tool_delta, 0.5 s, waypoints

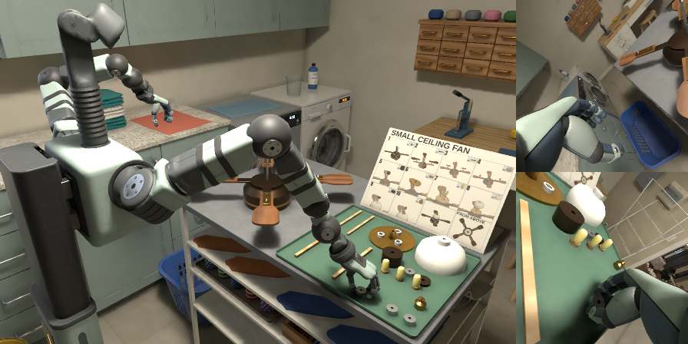R 256 695 779, 0 100 0, 96 0 -28, 19, tips 13 24 104, 18 56 105, 3 56 105, -10 51 103. L -361 429 1391, 0 100 0, -60 0 -80, 48, tips 13 -9 104, 17 -70 106, 4 -70 105, -10 -71 103. Base. Camera 712, -1 42 91, 100 1 0

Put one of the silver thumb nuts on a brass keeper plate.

R605365421500501438485t501513496i499493498m500495499r500500500 L500500500500500500501t500500500i501500499m500499501r500500500 B500500500
